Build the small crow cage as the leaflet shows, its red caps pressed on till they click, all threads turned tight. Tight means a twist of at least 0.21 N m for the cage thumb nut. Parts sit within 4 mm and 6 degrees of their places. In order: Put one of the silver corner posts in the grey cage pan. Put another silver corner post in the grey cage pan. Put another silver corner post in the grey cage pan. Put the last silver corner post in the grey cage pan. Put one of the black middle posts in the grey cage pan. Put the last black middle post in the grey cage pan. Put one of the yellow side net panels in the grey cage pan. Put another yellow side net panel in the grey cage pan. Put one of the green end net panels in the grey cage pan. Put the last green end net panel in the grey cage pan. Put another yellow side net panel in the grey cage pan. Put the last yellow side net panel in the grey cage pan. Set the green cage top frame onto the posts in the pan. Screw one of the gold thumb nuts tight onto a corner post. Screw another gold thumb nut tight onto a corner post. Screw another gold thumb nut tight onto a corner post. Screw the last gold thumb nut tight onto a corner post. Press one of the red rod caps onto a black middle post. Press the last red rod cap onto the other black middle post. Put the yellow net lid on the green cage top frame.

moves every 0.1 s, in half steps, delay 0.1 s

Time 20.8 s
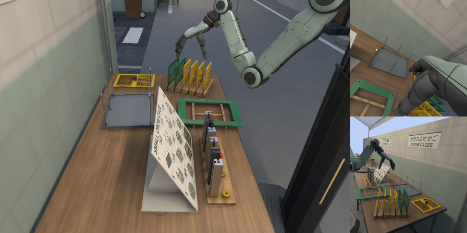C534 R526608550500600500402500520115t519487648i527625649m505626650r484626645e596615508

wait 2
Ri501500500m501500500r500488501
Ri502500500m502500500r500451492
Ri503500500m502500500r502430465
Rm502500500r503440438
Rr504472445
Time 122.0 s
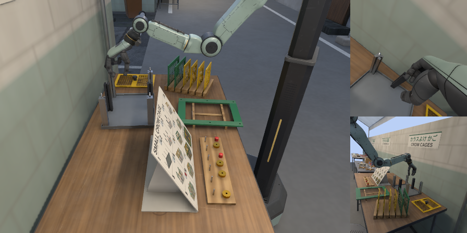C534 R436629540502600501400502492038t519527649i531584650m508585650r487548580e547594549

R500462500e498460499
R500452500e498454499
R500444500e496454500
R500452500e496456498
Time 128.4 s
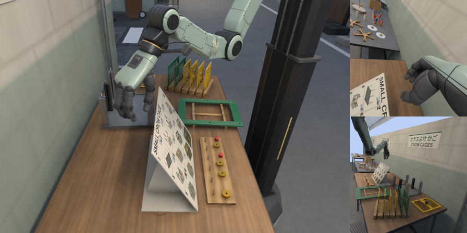C534 R479596404501600502431502428038t519528649i531584650m508585650r487548580e552573481

R492428598502512501500
R495440602503512499500
R498456610503514499500
R501474618503516499500
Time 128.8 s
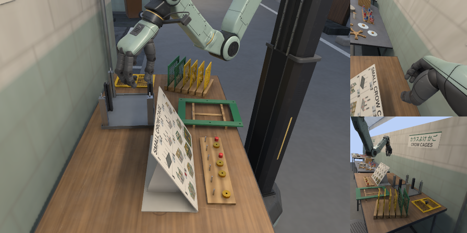C534 R477582426500600502424501435038t519528649i531584650m508585650r487548580e552576489

R505490622503516499500
R509496624502516501500
R515500625502516501500
R517502626503518499500
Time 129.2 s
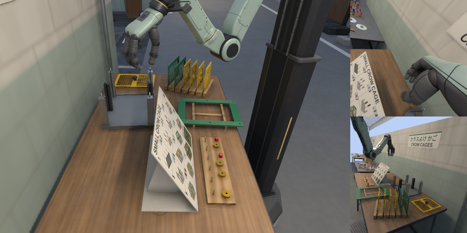C534 R479579453499600502417500445038t519528649i531584650m508585650r487548580e555581500

R517502626503518499500
R519500625502518501500
R519500625502518501500
R521502626503518499500
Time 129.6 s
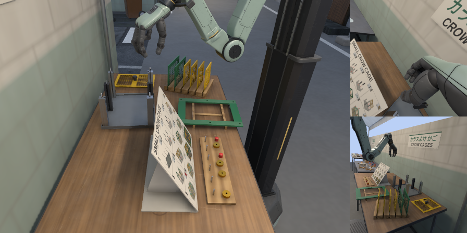C534 R483579481498600502410499457038t519528649i531584650m508585650r487548580e563586512

R524502625501518498500
R527500624500518500500
R529500623502520501500
R529500623502520501500
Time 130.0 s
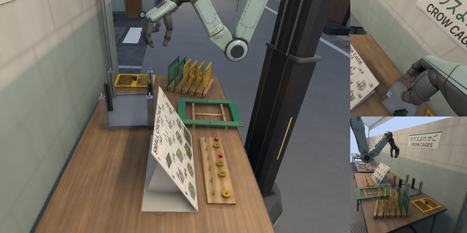C534 R488579508498600501405499470038t519528649i531584650m508585650r487548580e571588520

R530500621502518501500
R529502619503518499500
R530502617503520499500
R532500618502520501500
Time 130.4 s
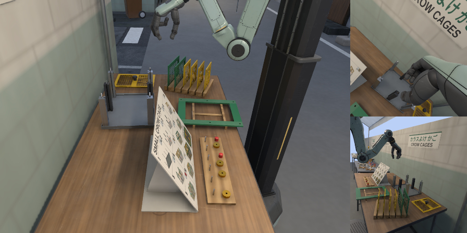C534 R495579534498600501401498484038t519528649i531584650m508585650r487548580e577589526

R535500617502520501500
R535500617503520499500
R534500619503518499500
R535500621500520500500
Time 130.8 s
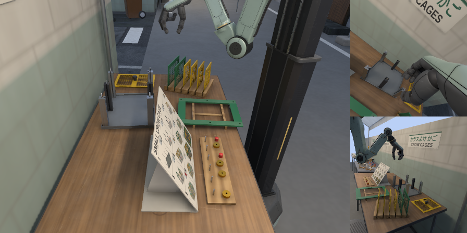C534 R503579560497600502400497498038t519528649i531584650m508585650r487548580e579589531

R538502623500520500500
R542504620502520501500
R540516610502520501500
R538534601500518500500
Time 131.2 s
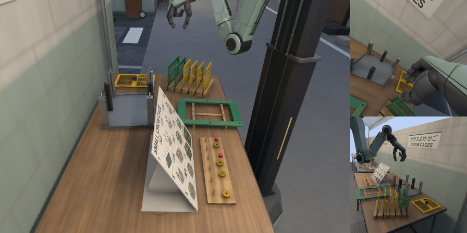C534 R511580586496600501401496513038t519528649i531584650m508585650r487548580e579588539

R533560587503514499500
R529584574503512499500
R529600565502512501500
R528608560502512501500
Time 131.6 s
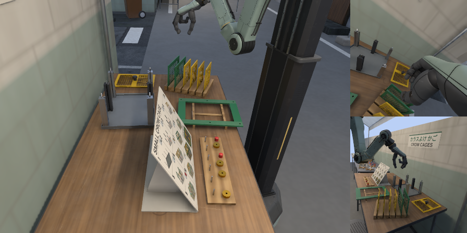C534 R518595604496600501403496523038t519528649i531584650m508585650r487548580e583588540

R528608558502512501500
R524604556502510501500
R520592545503508499500
R516576532503506499500
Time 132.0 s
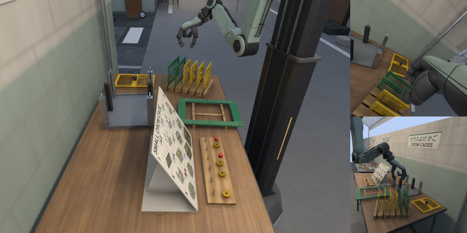C534 R524617616495600501405495531038t519528649i531584650m508585650r487548580e587589536

R509552518
R504530506
R501514503
hold
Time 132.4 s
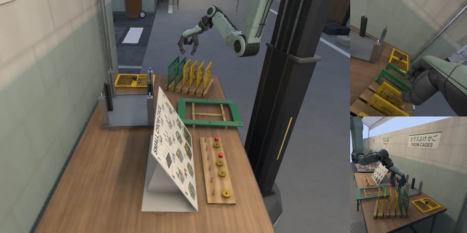C534 R526627619496600501406495532038t519528649i531584650m508585650r487548580e588589535

hold
hold
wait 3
R500506500t500503500i500498500m500497500
R500514500t500506500i500496500m500495500
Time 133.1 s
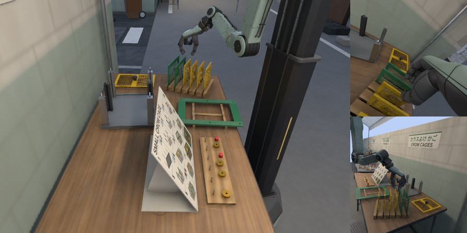C534 R526628620496600502406495532038t519528649i531584650m508585650r487548580e588589535

R501526498i500496500m500495500
R503534499t500505500i500495500m500495500
R503540499t500505500i500495500m500495500
R502542501i500495500m500495500
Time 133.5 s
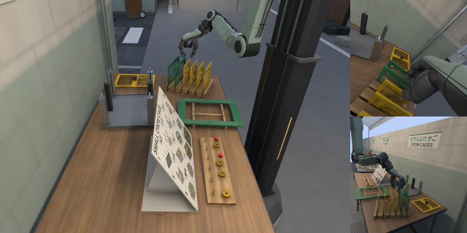C534 R526633619496600502406495532027t519533649i531580650m508579650r487548580e588590534

R500542500t500504500i500495500m500495500
R501536498t500505500i500495500m500494500
R501526498t500505500i500495500m500494500
R500516500t500505500i500495500m500494500
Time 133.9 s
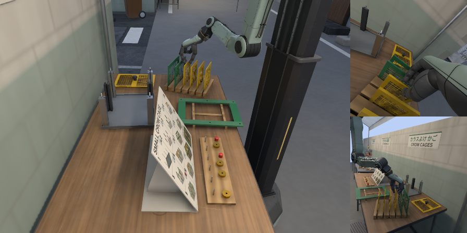C534 R526642619496600501405496532015t519539649i531573650m508573650r487548580e589590533

Rt500505500i500495500m500494500
Rt500505500i500495500m500494500
Rt500505500i500495500m500495500
Rt500500499i499494500m500499499
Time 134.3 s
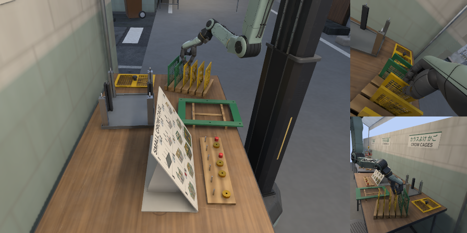C534 R526644619496600502406495532004t520544649i531567650m509566651r487548580e589590533

Rt501511496i499496498m499494497r500500499
Rt502521492i498493496m499490494r500500496
Rt503529489i497491495m498487494
Ri497490496r500500496
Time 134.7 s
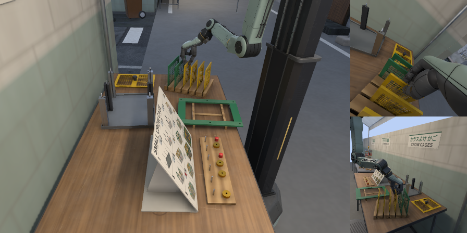C534 R526644619496600502406495532001t520544649i531565650m508564650r487548578e589590533

R500494500t503526490i498489496r500500497
R500484500m500487493r500500497
R500464500r500500497
R499444497i497489495r500501497
